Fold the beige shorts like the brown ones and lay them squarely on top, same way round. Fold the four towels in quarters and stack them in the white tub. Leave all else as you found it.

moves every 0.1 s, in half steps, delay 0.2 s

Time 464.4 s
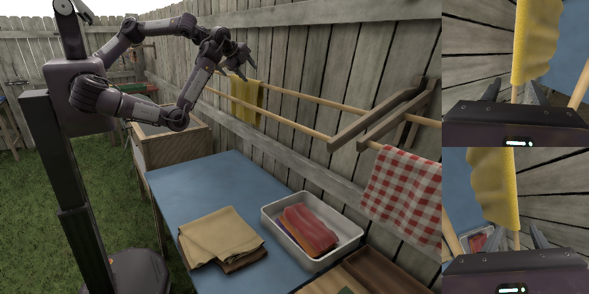C526 R535545518562571534562429534059e455578469 L513545559562571534438571466059e397499556

L496500502
hold
R497498501 L493498503
hold
L493498500
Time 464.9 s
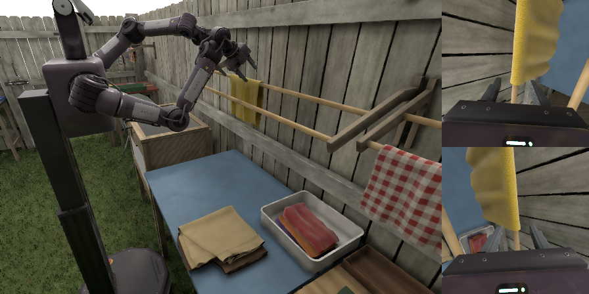C526 R535545518562571534562429534059e455578469 L513545559562571534438571466059e397499556

hold
R501506503 L501506503
R508518507498500499500 L508520507
R513528510 L514530508
R514530511 L515532509
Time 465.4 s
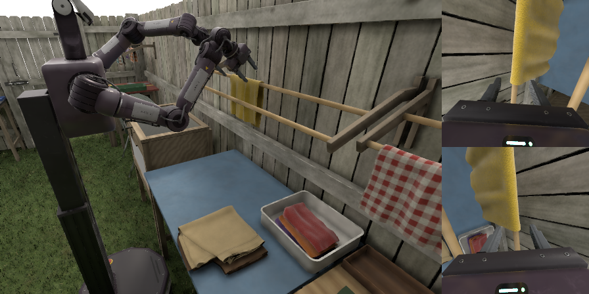C526 R536547518562571534562429534059e454579469 L513547560562571534438571466059e398500556

R513530510 L515532509
R511530509 L513532510
R512526507 L509526508
R510520506 L509520508
R508516507 L509516508
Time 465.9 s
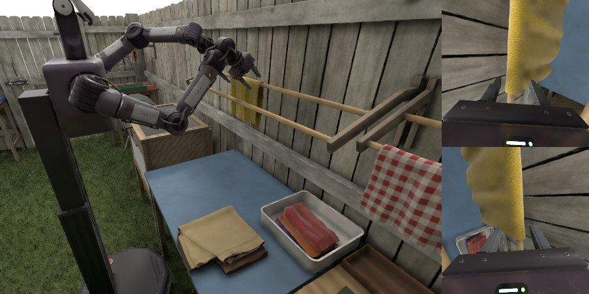C526 R541556521562571534562429534059e453581469 L519556562562571534438571466059e402506556

R509516508 L508516507
R509516508 L508516507
R509516508 L509516508
R509514508 L508516507
R510516506 L508516507
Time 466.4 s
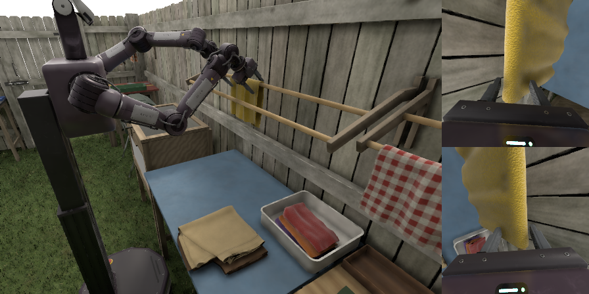C526 R545561523562571534562429534059e452582470 L523561564562571534438571466059e405510555

R504512505 L504514505
R497508501 L496508502
R492502498 L489504498
R490502497 L488504497
R489500498 L488500497
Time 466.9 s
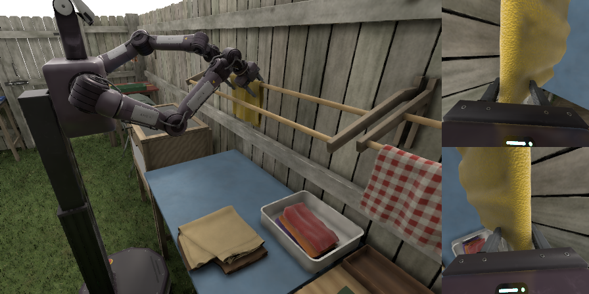C526 R546564524562571534562429534059e452583469 L524564565562571534438571466059e406512555

R490496497 L489496498
R489494496 L488494497
R489492496 L488492497
R489490496 L486492496
R487490495 L486492496
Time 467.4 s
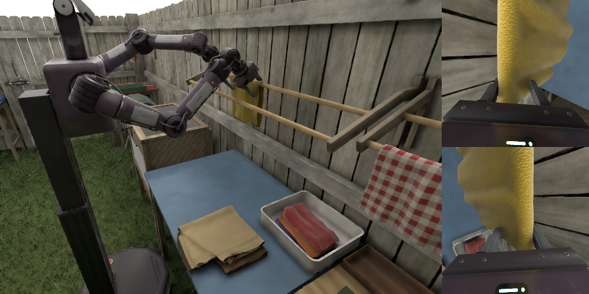C526 R545564523562571534562429534060e451584469 L523564565562571534438571466059e405511556

R487490495 L486492496e501498491
R489492496 L487492495
R489492496 L487492495
R489492496 L487492495
R489492496 L488492497
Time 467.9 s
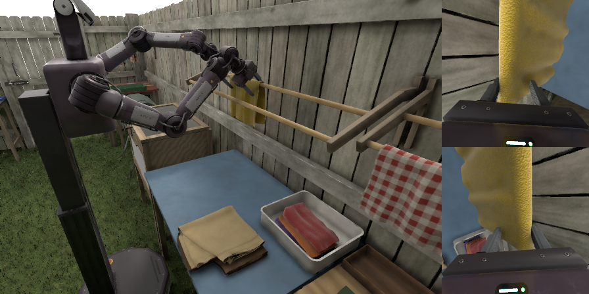C526 R543562522562571534562429534059e452584469 L521562564562571534438571466059e404508556

R489492496 L488494497
R489490496 L489492496
R487490495 L487492495
R489492496 L486492496
R492496498
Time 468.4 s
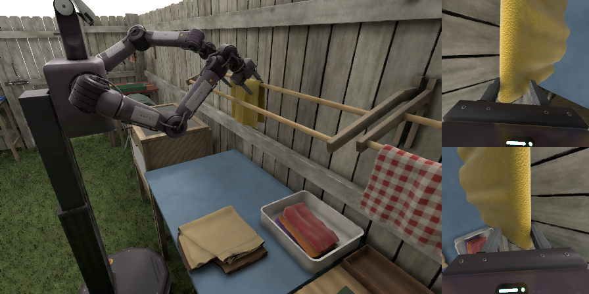C526 R542560522562571534562429534059e452584469 L520560563562571534438571466059e402507556

hold
hold
hold
hold
hold
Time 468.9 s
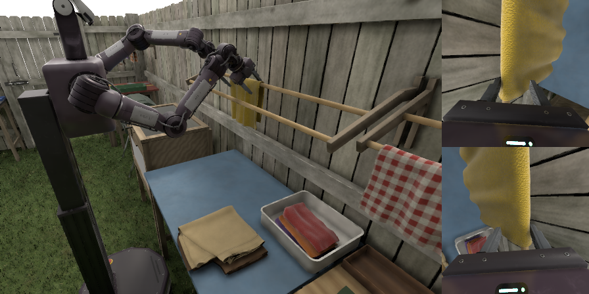C526 R542559521562570534562429534059e452584469 L519559563562570534438571466059e402506557

hold
hold
hold
hold
hold
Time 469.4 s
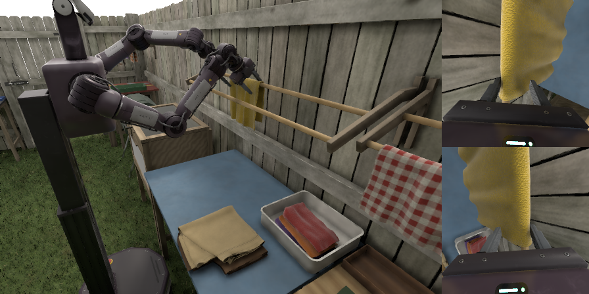C526 R542559521562570534562429534059e452584469 L519559563562570534438571466059e402506557

hold
hold
hold
hold
R494498499
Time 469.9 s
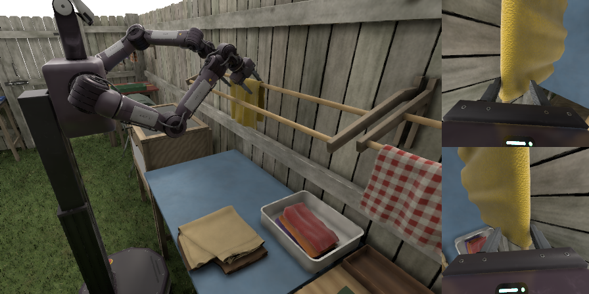C526 R542559521562570534562429534059e452584469 L519559563562570534438571466059e402506557

R494496499500500500497 L494498499500500500497
R496494500 L496496500
R499492502 L497494501
R501490503500500500497 L499492502500500500497
R501490503500500500497 L500492504500500500497
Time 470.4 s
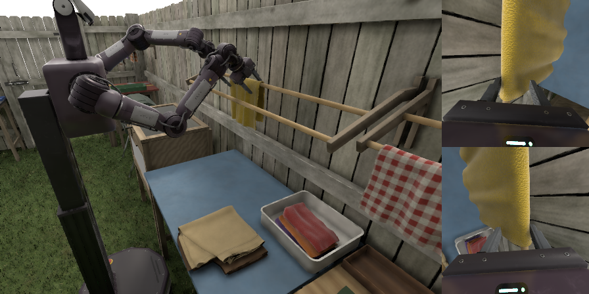C526 R542559522562571534562429534057e452583469 L519559563562570534438571466057e402506556

R501490503 L501492505
R502492504500500500497 L502492504500500500497
R502492504 L501492503
R502490504500500500497 L500492504498500499497
L500492504
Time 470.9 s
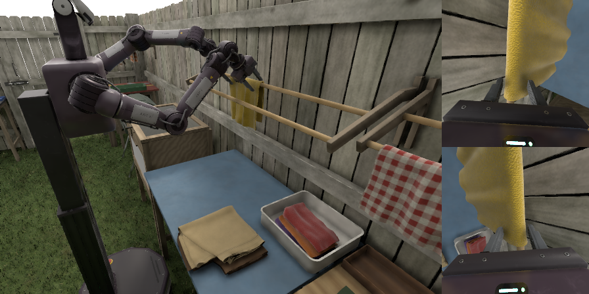C526 R543557522562571534562429534047e453581470 L521557563562571534438571466048e403507555

R497496501498500499497 L498494503500500500497
R497496501
R499496502501500498497 L496496500500500500497
R497496501 L496498500
R496498500500500500497 L495498501500500500497
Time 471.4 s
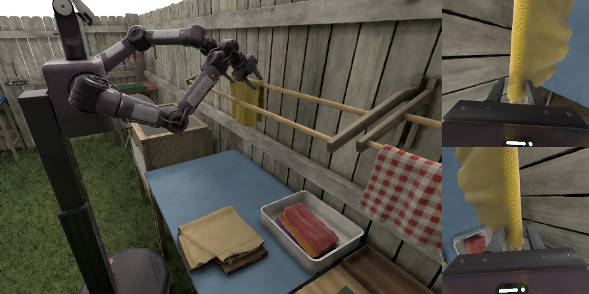C526 R544556523562571534562429534042e454580470 L522556564562571534438571466042e404508554

L495500501
R497498501500500500497 L495498501500500500497
hold
R496498500500500500497 L496498500500500500497
hold
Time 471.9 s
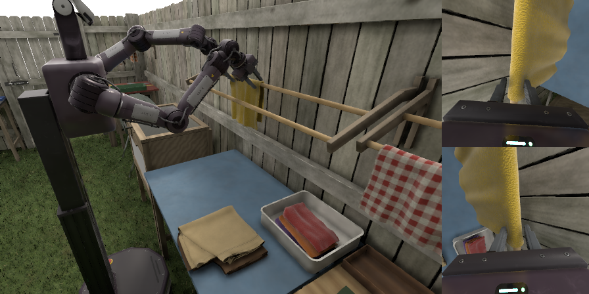C526 R544556523562571534562429534033e454580470 L522556564562571534438570466033e404508554

R496496500500500500497 L493500500501500498497
hold
R495498501500500500497 L495498501498500499497
R493498500 L495496501
R494494499500500500497 L493496500500500500497
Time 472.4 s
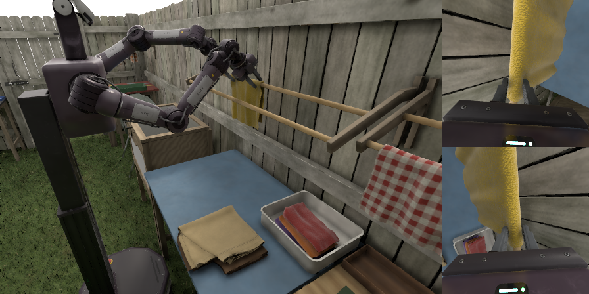C526 R544556523562571534562430534027e454579470 L522556564562571534438571466027e404508554

R494494499 L491494499
R494494499501500498497 L491492499500500500497
R492492498 L491492499
R490490497501500498497 L489492498501500498497
L489490498
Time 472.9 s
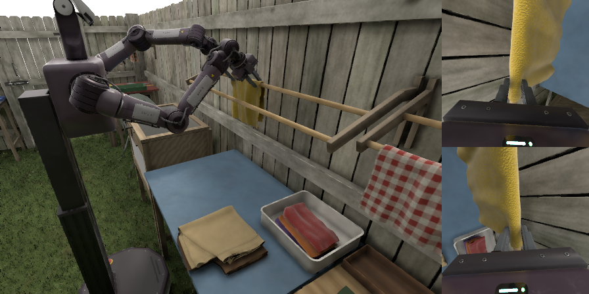C526 R544556523562571534562429534023e453580470 L521556564562571533437570466024e403507554

R490490497498502499497 L489490498501500498497
R490490497 L489490498
R492492498501500498497 L491492499501500498497
R496498500500500500497 L495496501500500500497
R498500503500500500497 L496502502500500500497
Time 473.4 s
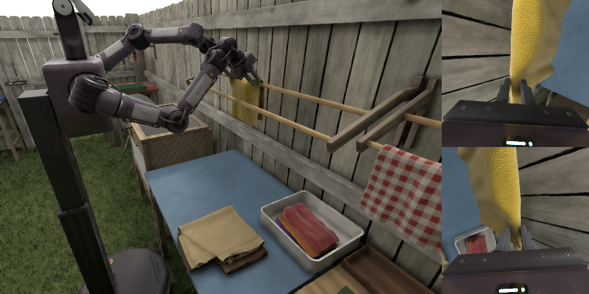C526 R542554521563570533562429534017e454580470 L520554563563570534438571467019e403506555

R497498501500500500497 L495502501500500500497
R494496499500500500497 L493498500500500500497
R494496499500500500497 L493496500500500500497
R494496499500500500497 L494496499500500500497
R494496499500500500497 L492496498500500500497
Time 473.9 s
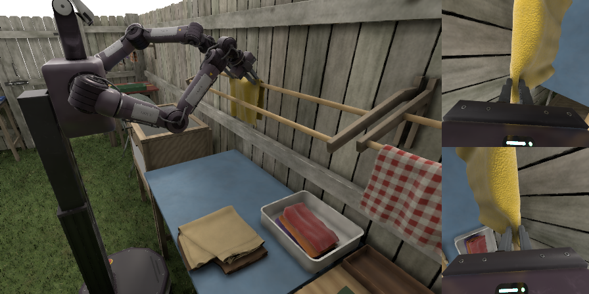C526 R542553521563571533562429534013e454580470 L520553563562571534438571467014e402506555

R494496499
R494494499500500500497 L491496499500500500497
R491494499 L489494498
R491494499 L489494498498500499497
R492494498500500500497 L490494497
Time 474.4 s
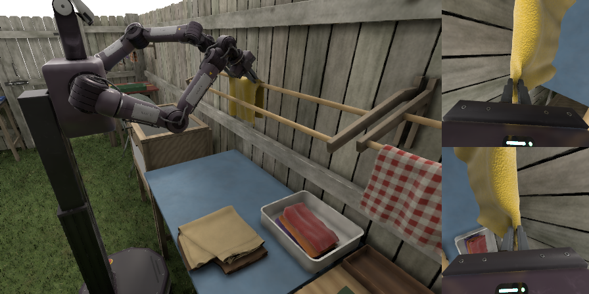C526 R541552521562571533562429534007e454579470 L519552562562571534438571467009e402505555

R492492498 L489494498500500500500
R490492497 L489494498
hold
hold
R496498500500500500507
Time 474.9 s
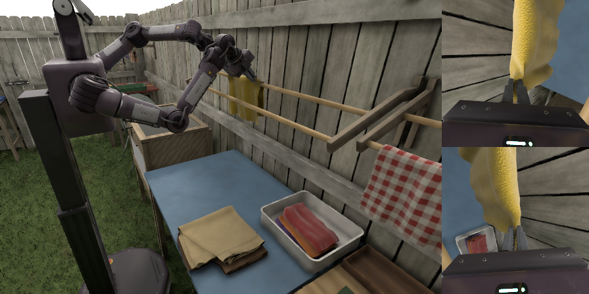C526 R540551520562571533562429534005e454579469 L518551562562571534438571466007e401504556

hold
hold
hold
hold
hold
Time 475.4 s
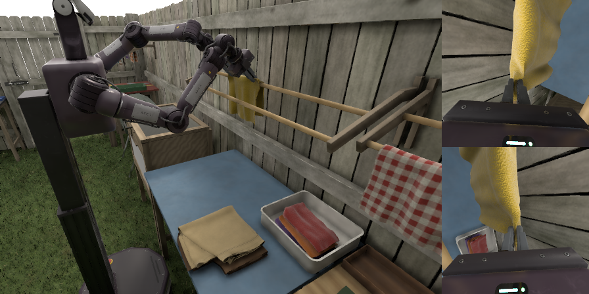C526 R540551520562571533562429534006e454579469 L518551562562571534438571466007e400504556

hold
hold
L493498500
R496496500
hold
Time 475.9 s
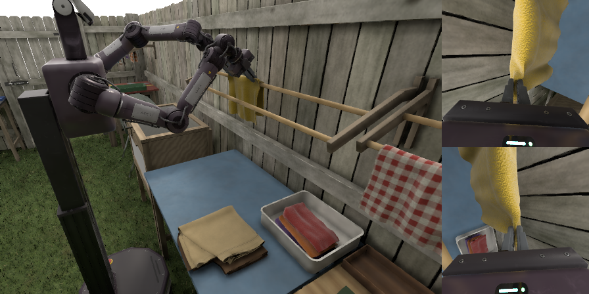C526 R540551520562571533562429534006e454579469 L517551562562571534438571466007e400503556

hold
L496498500
R496498500
hold
hold
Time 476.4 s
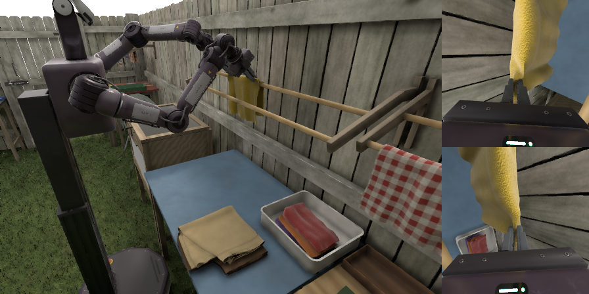C526 R540551520562571533562429534006e454579469 L517551562562571534438571466007e400503556

hold
hold
hold
hold
hold
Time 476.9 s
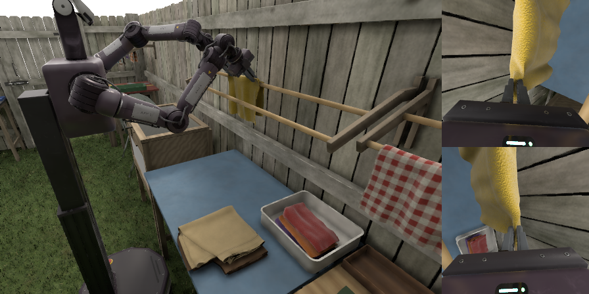C526 R540551520562571533562429534006e454579469 L517551562562571534438571466007e400503556

hold
hold
hold
hold
R496482500503500495492 L493484500503500495497
R494468499505500491500 L493468500505500491500
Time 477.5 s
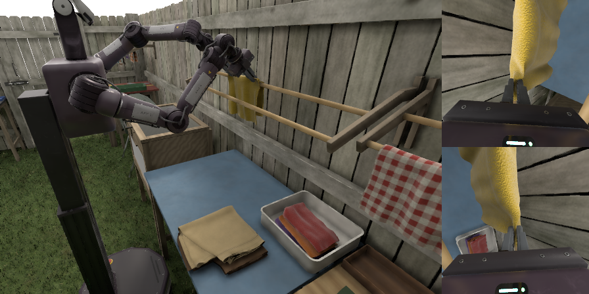C526 R540551520562571533562429534006e454579469 L517551562562571534438571466007e400503556

R489460498504500489500 L489460498504500489500
R488456497505500487500 L489460496504500489500
R489456496507500488500 L488456497506500490500
R489454496506500490500 L488454497506500490500
R489450496507500488500 L487450495507500488500e484482495
